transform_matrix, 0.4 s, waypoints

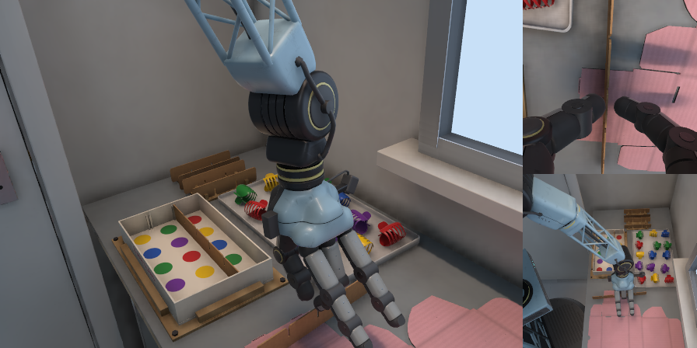R 510 -191 74, -4 -8 -100, -42 -90 9, 8, tips 0 -17 176, 30 119 162, 0 14 178, -30 119 162. Base. Camera 47 -392 527, 77 45 -46, 47 -88 -8
matrix: 0.908 -0.416 -0.043 0.510 -0.418 -0.905 -0.078 -0.191 -0.006 0.089 -0.996 0.074; gripper: 0.008; thumb: 0.000 -0.017 0.176; index: 0.030 0.119 0.162; middle: 0.000 0.014 0.178; ring: -0.030 0.119 0.162
base: 0.000 0.000 0.000

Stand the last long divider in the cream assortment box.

matrix: 0.908 -0.416 -0.048 0.499 -0.418 -0.905 -0.076 -0.186 -0.012 0.090 -0.996 0.046; index: 0.030 0.124 0.156; middle: 0.000 0.015 0.178; ring: -0.030 0.124 0.156
